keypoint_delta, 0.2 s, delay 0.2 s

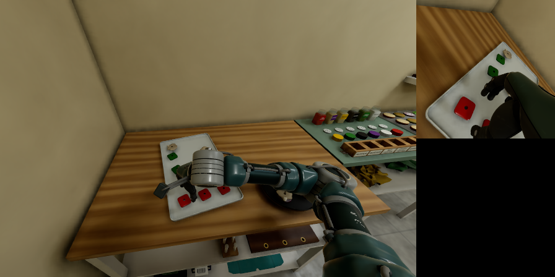R -66 453 306, 1 100 -1, -51 1 86, 54, tips 15 12 125, 24 81 125, 7 81 125, -10 40 66, -22 39 59. Base. Head -14 37. Camera 1372, 0 61 79, 100 0 0

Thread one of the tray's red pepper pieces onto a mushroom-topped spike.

R484503498501501497496500504t500500500i500500500m500500500r500500500l500500500 B500500500
